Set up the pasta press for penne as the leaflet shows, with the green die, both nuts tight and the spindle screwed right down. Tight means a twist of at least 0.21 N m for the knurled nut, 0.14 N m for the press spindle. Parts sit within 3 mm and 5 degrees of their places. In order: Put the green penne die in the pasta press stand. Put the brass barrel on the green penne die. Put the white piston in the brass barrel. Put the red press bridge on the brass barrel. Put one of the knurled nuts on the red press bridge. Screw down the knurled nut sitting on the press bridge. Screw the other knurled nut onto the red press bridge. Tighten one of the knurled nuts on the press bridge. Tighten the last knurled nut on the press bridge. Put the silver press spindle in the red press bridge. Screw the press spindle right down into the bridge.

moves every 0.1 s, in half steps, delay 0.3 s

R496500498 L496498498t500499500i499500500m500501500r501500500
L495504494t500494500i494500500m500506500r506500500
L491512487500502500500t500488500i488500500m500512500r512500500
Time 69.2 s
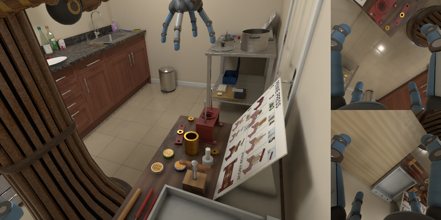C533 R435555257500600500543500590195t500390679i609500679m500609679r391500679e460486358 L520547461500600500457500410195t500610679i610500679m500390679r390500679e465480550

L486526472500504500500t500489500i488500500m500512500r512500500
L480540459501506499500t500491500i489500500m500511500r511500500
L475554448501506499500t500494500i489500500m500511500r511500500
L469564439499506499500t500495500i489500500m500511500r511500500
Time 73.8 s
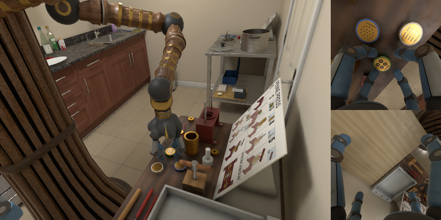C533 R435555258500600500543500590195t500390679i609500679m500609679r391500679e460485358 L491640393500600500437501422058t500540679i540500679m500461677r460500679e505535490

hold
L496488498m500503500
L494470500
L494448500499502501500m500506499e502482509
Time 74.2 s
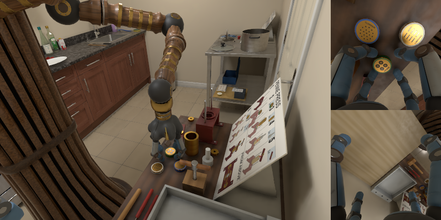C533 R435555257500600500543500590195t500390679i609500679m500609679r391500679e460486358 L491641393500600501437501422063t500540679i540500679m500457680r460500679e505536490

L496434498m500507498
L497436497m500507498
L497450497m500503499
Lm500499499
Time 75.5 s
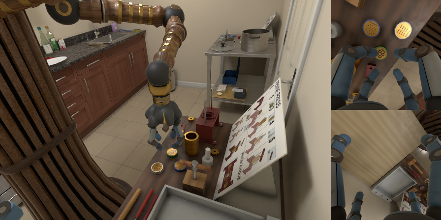C533 R435555257500600500543500590195t500390679i609500679m500609679r391500679e460486358 L491626393499600500436499423059t500540679i540500679m500461678r460500679e506528492

L510526505
L501512501
L497504500
hold
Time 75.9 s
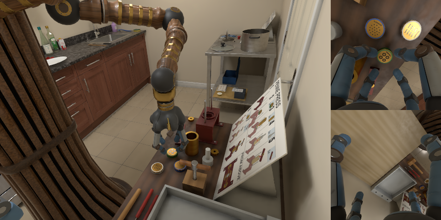C533 R435555257500600500543500590195t500390679i609500679m500609679r391500679e460486358 L494633394500600500436500423059t500540679i540500679m500461678r460500679e505530492

hold
hold
L499504499
L499512499
L497522500
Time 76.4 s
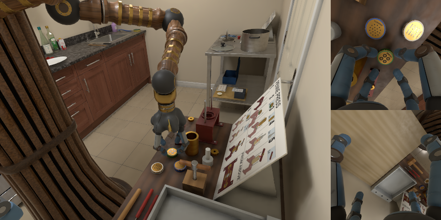C533 R435555257500600500543500590195t500390679i609500679m500609679r391500679e460485358 L494634394500600500436500423059t500540679i540500679m500461678r460500679e505531493

L497526500
L497522500
L497518500
L497512500
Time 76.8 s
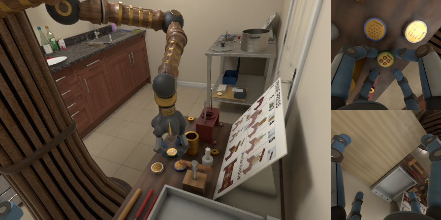C533 R435555257500600500543500590195t500390679i609500679m500609679r391500679e460486358 L495638394500600500436500423059t500540679i540500679m500461678r460500679e505533492

L499506499
hold
hold
Lt500497500i498500500m500502500r502500500
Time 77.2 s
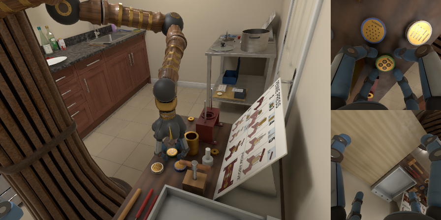C533 R435555257500600500543500590195t500390679i609500679m500609679r391500679e460486358 L494642394500600500436500423059t500540679i540500679m500461678r460500679e504535491

L500498500t500491500i492500500m500507500r508500500
Lt500497500i498500500m500501500r502500500
L499500501t500491496i487500495m500513495r513500495
Lt500483492i475500488m500525489r525500488
L497498500t500478489i469500484m500531484r531500484
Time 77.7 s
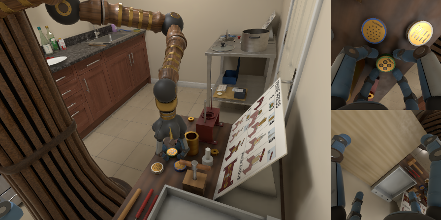C533 R435555257500600500543500590195t500390679i609500679m500609679r391500679e460486358 L495642394500600500436500423051t500534679i536500679m500464679r464500679e504535491

Lm500527486
L499496499501500499500i473500486
L499490499r527501486
L497480500
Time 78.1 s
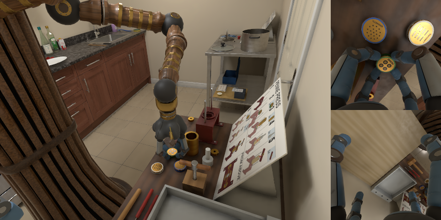C533 R435555257500600500543500590195t500390679i609500679m500609679r391500679e460486358 L495642394500600500436500423041t500530677i531500677m500469676r470500677e504536491

L497460500e503486506
L497438500e504478507
L499416501e508458509
L504400504
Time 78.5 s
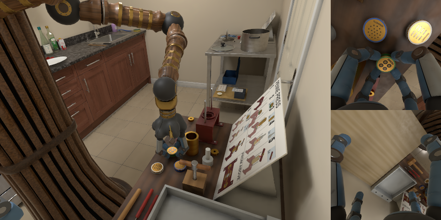C533 R435555257500600500543500590195t500390679i609500679m500609679r391500679e460485358 L495639394500600500436500423041t500530677i531500677m500469676r470499677e505534491

L511396509
L518398514
L528402523501504501500
L538408528501510501500
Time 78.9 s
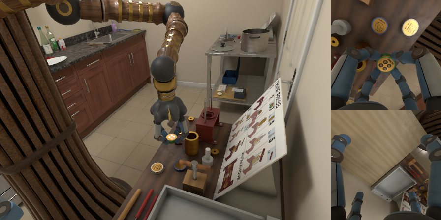C533 R435555257500600500543500590195t500390679i609500679m500609679r391500679e460486358 L496620395501600500436500423041t500530677i531500677m500470676r470499677e506525494

L548416535500514500500e486452542
L556424541500516500500
L562436549501518501500
L568446552501518501500i473499486m498527486r527502486
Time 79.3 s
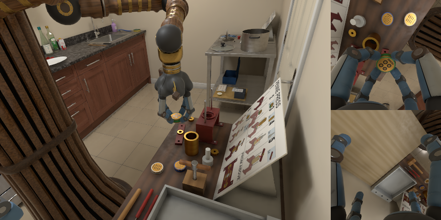C533 R435555257500600500543500590195t500390679i609500679m500609679r391500679e460486358 L503600400500600500432500427041t500530677i531500677m500470676r470499677e505510501

L572454554501518499500
L575468557501518499500
L573498555500518500500
L568530552500518500500
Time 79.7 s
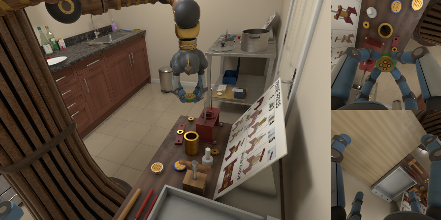C533 R435555258500600500543500590195t500390679i609500679m500609679r391500679e460485358 L516587410500600500423499436041t500530677i531500677m500470676r470500677e501501512

L549562540501518499500
L531584523500518497500e500556500
L515590511500518497500e502562496
L503582506501518499500
